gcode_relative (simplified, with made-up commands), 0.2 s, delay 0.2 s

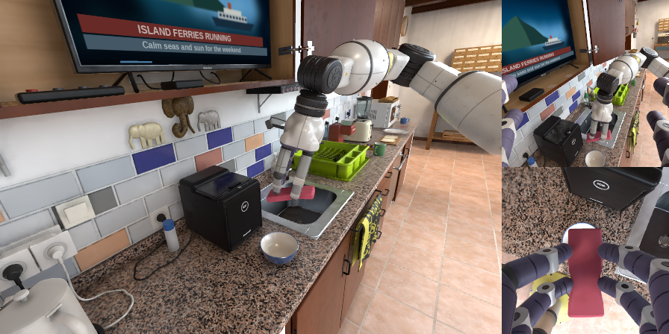R 649 -199 294, 24 4 -97, 19 -98 1, 38, tips 29 -32 235, 29 31 234, -29 32 235, -29 -32 234. L 526 185 767, 34 -94 -7, -93 -33 -14, 202, tips 29 117 235, 29 -117 234, -29 -117 234, -29 117 234. Camera 401 407 624, 50 -78 -37, -86 -51 -7

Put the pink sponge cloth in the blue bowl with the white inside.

T1 G91 G1 X-0.8 Y2.9 Z-37.0 A0.0 B0.6 C1.2 S37.8
T2 G91 G1 X0.0 Y0.1 Z0.0
